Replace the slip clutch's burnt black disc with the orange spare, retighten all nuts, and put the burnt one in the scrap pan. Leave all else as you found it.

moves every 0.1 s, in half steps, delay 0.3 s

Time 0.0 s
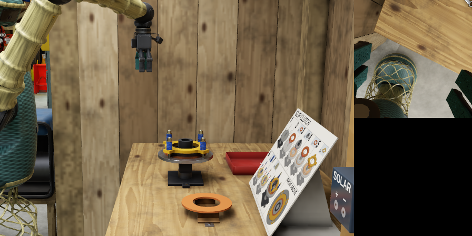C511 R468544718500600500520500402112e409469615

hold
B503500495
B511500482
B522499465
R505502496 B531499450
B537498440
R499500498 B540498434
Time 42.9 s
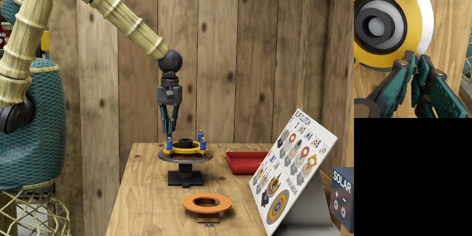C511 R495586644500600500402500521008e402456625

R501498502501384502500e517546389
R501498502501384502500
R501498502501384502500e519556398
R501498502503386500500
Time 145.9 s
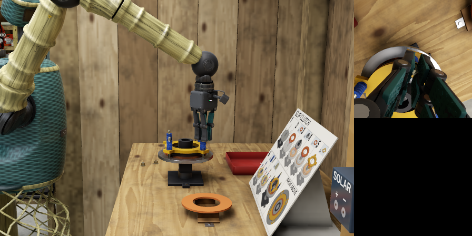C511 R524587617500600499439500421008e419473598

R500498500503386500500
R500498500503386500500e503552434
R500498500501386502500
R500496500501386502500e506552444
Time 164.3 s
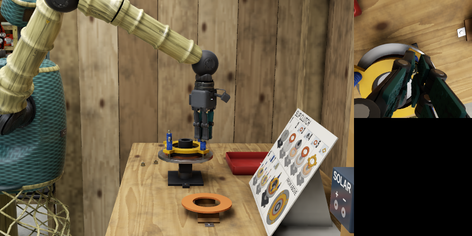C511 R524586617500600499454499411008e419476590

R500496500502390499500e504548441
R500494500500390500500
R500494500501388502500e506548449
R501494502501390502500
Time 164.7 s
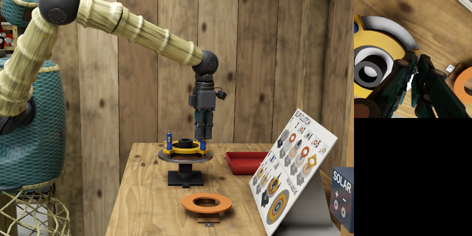C511 R524586617500600500534500406008e419485576

R501494502502390499500e506546458
R501492502502390499500
R500492500500388500500e505542466
R500492500500390500500e506542468
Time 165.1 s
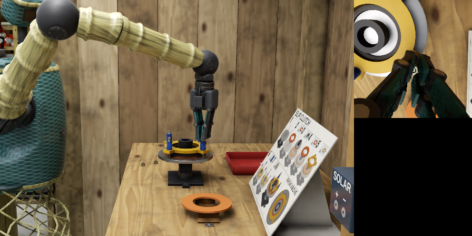C511 R524586617500600500592500461008e420495565

R500492500501390502500e506538473
R500490500501392502500e506534479
R501490502500394500500e506532479
R501490502502396499500e504530480
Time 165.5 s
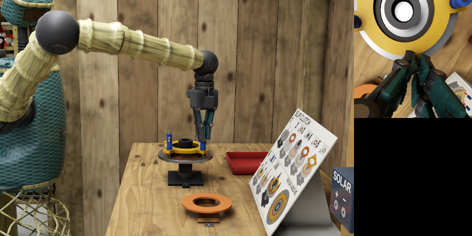C511 R524586617500600500591500542008e422505557

R500490500502400499500e504528483
R500490500500426500500e504520489
R501500502500460500500
R501502502500482500500
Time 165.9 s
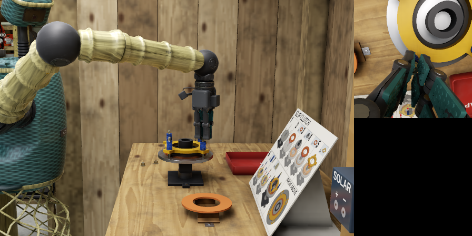C511 R524585617500600500534500594008e423512553

R500502500500494500500
hold
hold
R498480510500510500500
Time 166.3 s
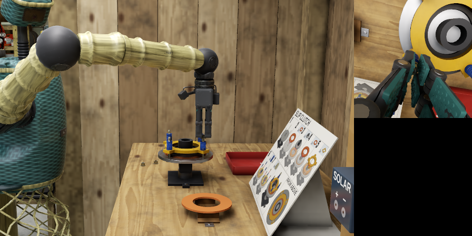C511 R524585617500600500506500600008e423515551

R494462524500524500500
R487462554500552500500
R481476578498576501500e510454545
R479488591498588501500e514450555
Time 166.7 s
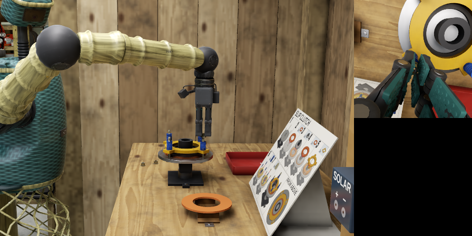C511 R524582618500600501511499599008e423514552

R478496594500592500500e512448559
R477502592500592500500e507430574
R478506594502594499500e501414592
R477510595502594499500
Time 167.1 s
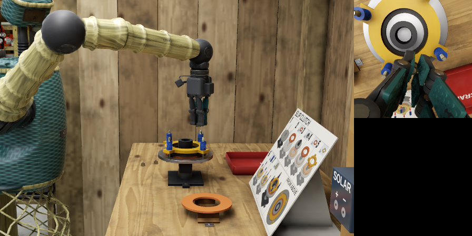C511 R520578634500600500562500578008e425504561

R477516592500594500500
R477526592500596500500
R478536596500598500500
R477546601502600499500e511458615
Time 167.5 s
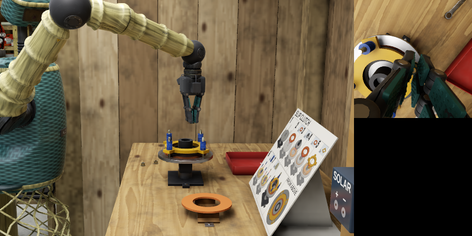C511 R515579654500600500598500520008e426488579

R475560596502596499500
R477578586500588500500
R483590574500576500500
R486602560502562499500
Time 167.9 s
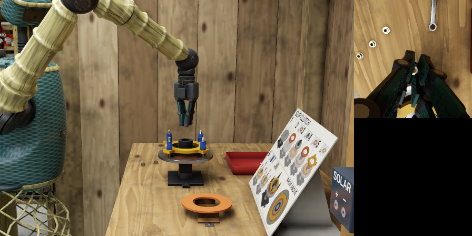C511 R510588675500600500586500449008e428477603

R489606542502544499500e539522578
R494602524502526499500
R496584511502512499500
R497558505
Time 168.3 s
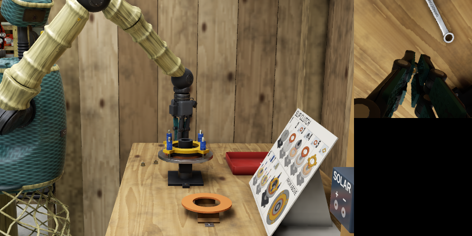C511 R507608690500600499548499413008e433474629

R497532503500500500500
hold
R500504500500500500518
hold
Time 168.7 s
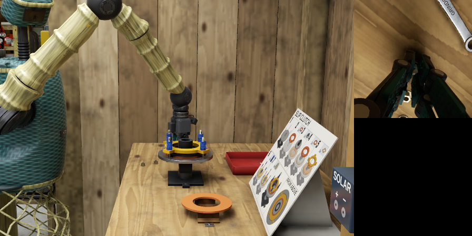C511 R506624692500600500541500409008e440480639

hold
hold
hold
hold
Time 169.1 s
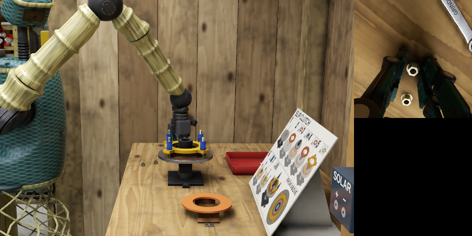C511 R506625692500600500541500409026e441481639

hold
R499472498500500500507
R499440496
R496408490
R496392480e446458451
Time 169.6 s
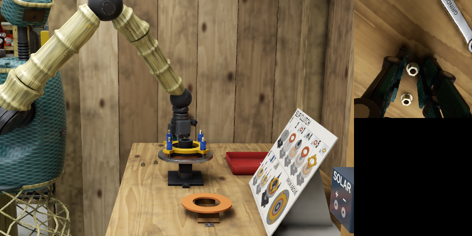C511 R506625692500600500541500409026e441481639

R493384461
R487388440
R481402421
R479418407
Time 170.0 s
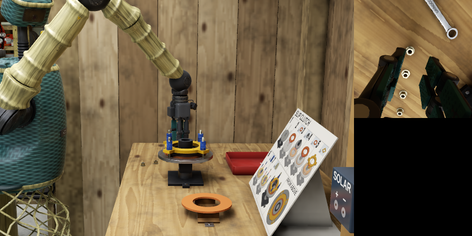C511 R505605689501600500541499409033e432474633

R477440392e436482410
R475458381
R475478378
R476498388
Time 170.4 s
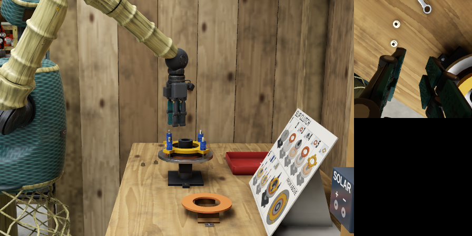C511 R501585671501600500541500409033e417465617

R484526424
R491548460e509514476
R499554487
R500548497
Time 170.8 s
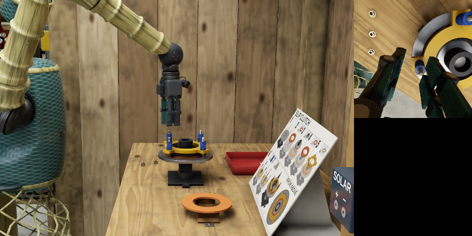C511 R496581647501600501541500409033e405464599

R497528500
R498510501500500500467
hold
hold
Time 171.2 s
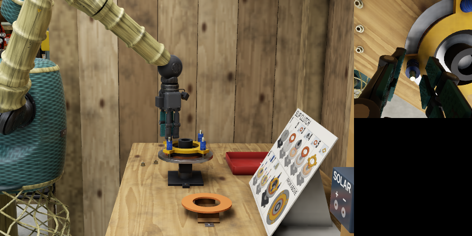C511 R495592644500600500541500409033e408467596

hold
hold
hold
hold
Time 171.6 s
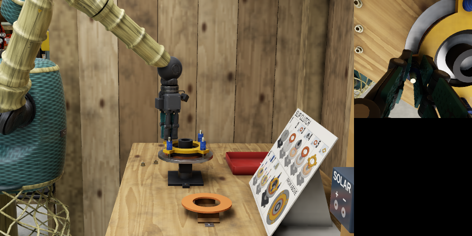C511 R495593644500600500541500409015e409467596

hold
R500476500
R500452500
R498438501
R496440493
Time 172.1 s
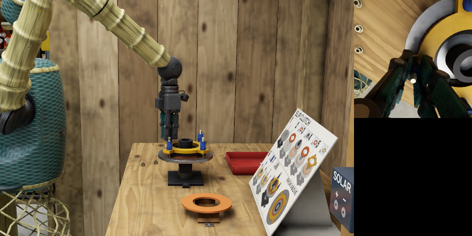C511 R495593644500600500541500409014e409467596

R488450462e460494466
R479462431e448502444
R471484403e445508434
R466504392e445514431
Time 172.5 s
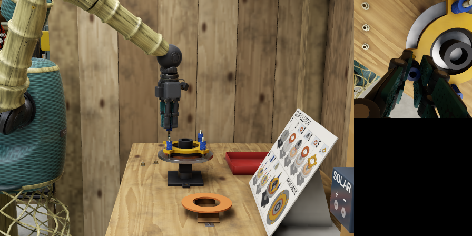C511 R495581644500600500541500409014e402464595

R465524387e450518432
R466536389e456522435
R467550393e466526440
R469560402e472530444
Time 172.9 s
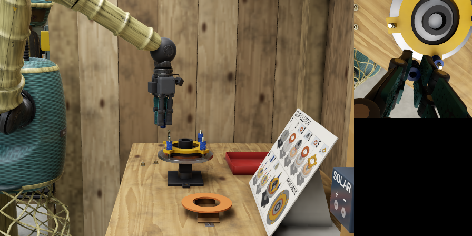C511 R489577625500600501541501409014e390466581

R472572410e483532451
R474584419e497532457
R479598433e512532465
R485606449e527532473
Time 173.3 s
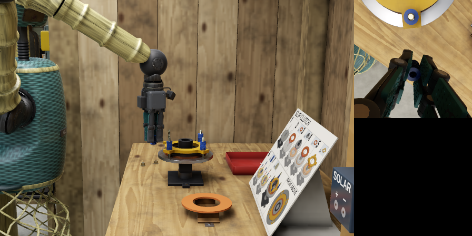C511 R482587602500600501541501409014e382472567

R489604467e541530483
R494592481e546524492
R498568494e538518498
R497544500e527512500
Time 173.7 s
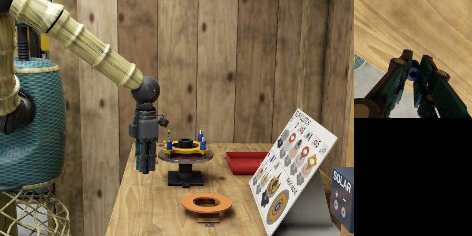C511 R477607587500600501541501409014e384479558

R498520501
R500506503500500500519
hold
hold
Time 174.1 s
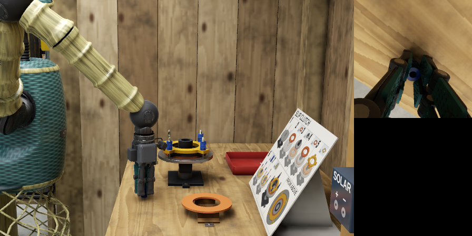C511 R477623584500600500541500409014e392484557

hold
hold
hold
hold
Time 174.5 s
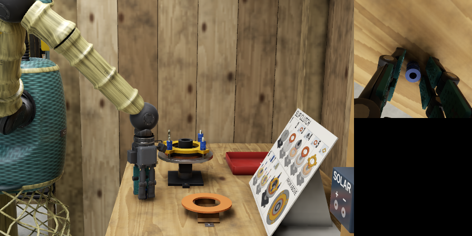C511 R477624584500600500541500409034e393484557

R500476500
R500450500
R501426504e455480500
R505414509e453478504
R513402518e461474513
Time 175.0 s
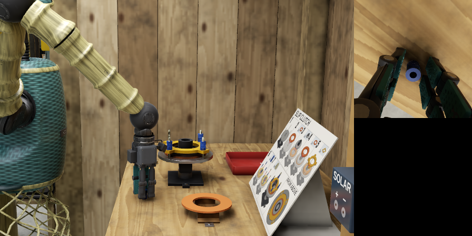C511 R477622584499600500541500409034e392483557

R524394530e472470522
R535396546e494470532
R546408561e514472541
R558426575e536476551
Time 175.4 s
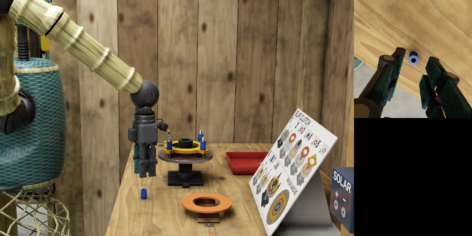C511 R478604586500600500541500409034e383479559

R566442584e552478556
R569458588e563484559
R571470592e570488561
R573484595e575494564
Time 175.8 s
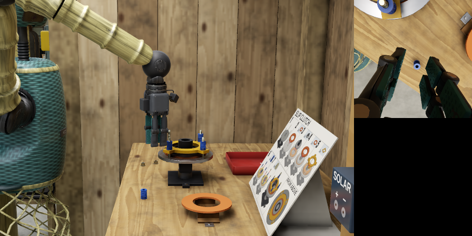C511 R487584598500600500541500409034e385472567

R575494597e578500564
R575504597e579508566
R572512594e579512566
R568522589e577516563
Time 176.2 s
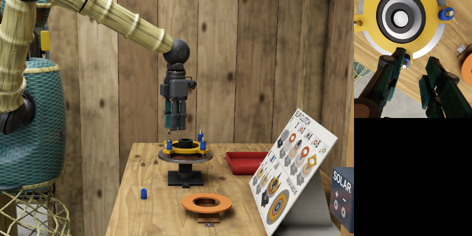C511 R502577618499600500541500409034e400469581

R562532579e571520557
R541544552e551522537
R517552522e532518515
R503552503e520516501
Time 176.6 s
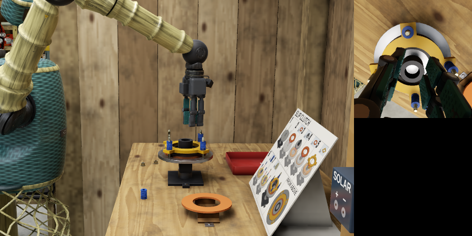C511 R518579638499600500541500409034e417472596

R500544500e514512498
R500528500
R500510500499500498467
hold
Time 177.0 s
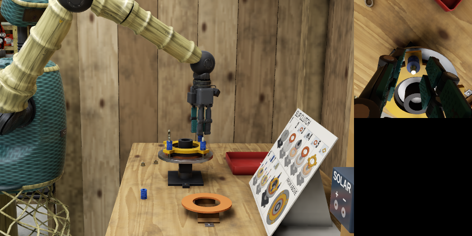C511 R523589645499600500541500409034e426476602

hold
hold
hold
hold
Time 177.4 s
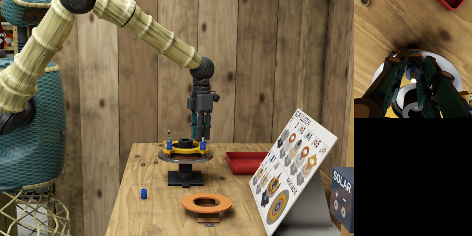C511 R523593645500600499541499409016e427477602

R500476500
R500452500
R498438501
R495444494
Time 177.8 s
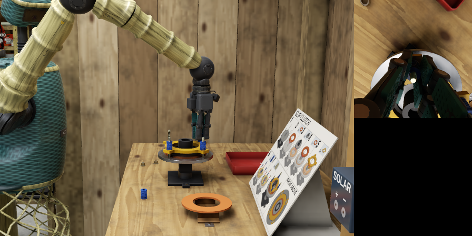C511 R523593645500600499541499409015e427477602

R480456465
R459468432e448488444
R445480410
R440490401
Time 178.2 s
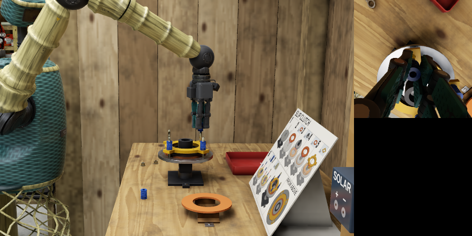C511 R523581644501600500541499409015e422473602

R438498400
R437502401e431502430
R437510398e432508429
R438518400e433512433
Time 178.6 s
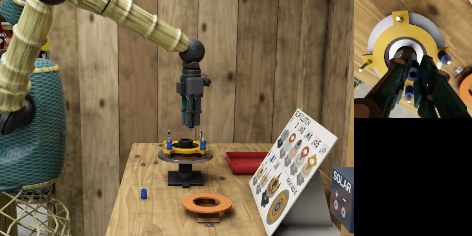C511 R512577627501600500541500409015e409471588

R438526403
R440532404
R444544406
R446556412e454528442
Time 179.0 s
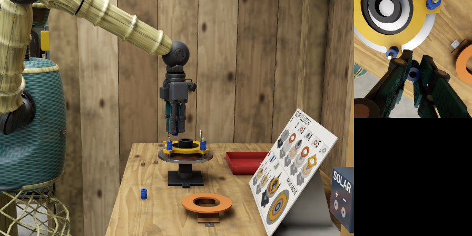C511 R499579605501600500541500409015e393472573

R451568420
R457580426
R464594441
R472602456e509536468
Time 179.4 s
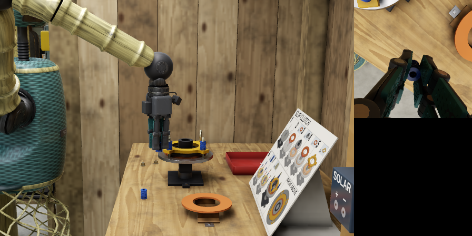C511 R486588585500600500541500409015e381477560

R481600472500500500500
R490588485
R498564494
R498542501
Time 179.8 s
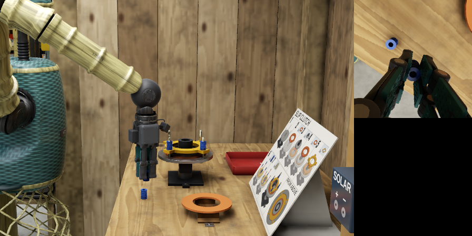C511 R478608572500600500541500409015e380484551

R498518501
R498504501500500500518
hold
hold
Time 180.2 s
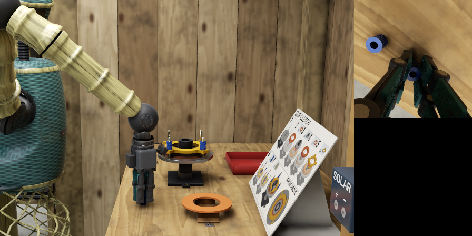C511 R477623569500600500541500409015e386489549

hold
hold
hold
R500478500e485496498
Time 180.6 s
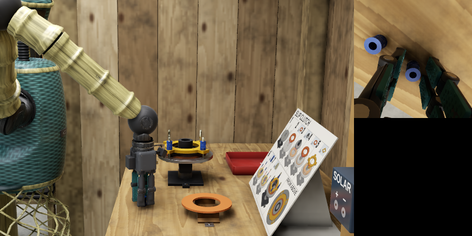C511 R477624569500600500541500409033e387489549

R501454502e473488500
R506436516e475478511
R511430533e483472520
R522422552e494468529
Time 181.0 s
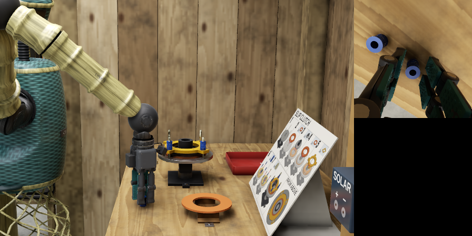C511 R477621569500600500541500409033e385489549

R527418567e503464537
R529418576e509464543
R532420579e513464545
R532426581500500500500e517468546
